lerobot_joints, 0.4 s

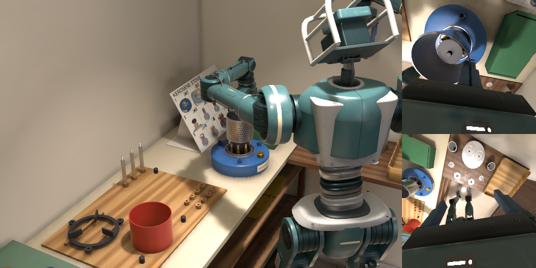R joints 136 27 -124 60 -51 102 -154, 524 -242 517, 0 0 -100, 0 -100 0, 110. L joints 87 28 -89 67 88 -89 93, 579 188 219, 0 0 -100, 81 -59 0, 2. Torso joints 477. Base. Camera -1281 575 1101, 88 -9 -46, -12 -99 -3
{"right_j1.pos": 136.0, "right_j2.pos": 26.8, "right_j3.pos": -123.9, "right_j4.pos": 60.5, "right_j5.pos": -50.9, "right_j6.pos": 102.3, "right_j7.pos": -154.4, "right_grip.pos": 100, "left_j1.pos": 86.8, "left_j2.pos": 28.2, "left_j3.pos": -89.2, "left_j4.pos": 66.6, "left_j5.pos": 87.6, "left_j6.pos": -88.5, "left_j7.pos": 92.5, "left_grip.pos": 2, "t1.pos": 476.9, "forward.pos": 0.0, "left.pos": 0.0, "turn_left.pos": 0.0}

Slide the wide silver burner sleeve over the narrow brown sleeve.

{"right_j1.pos": 135.9, "right_j2.pos": 26.9, "right_j3.pos": -123.9, "right_j4.pos": 60.7, "right_j5.pos": -50.9, "right_j6.pos": 102.1, "right_j7.pos": -154.3, "right_grip.pos": 100, "left_j1.pos": 82.0, "left_j2.pos": 27.1, "left_j3.pos": -92.0, "left_j4.pos": 64.6, "left_j5.pos": 85.5, "left_j6.pos": -82.3, "left_j7.pos": 92.0, "left_grip.pos": 0, "t1.pos": 478.2, "forward.pos": 0.2, "left.pos": 0.0, "turn_left.pos": 0.0}
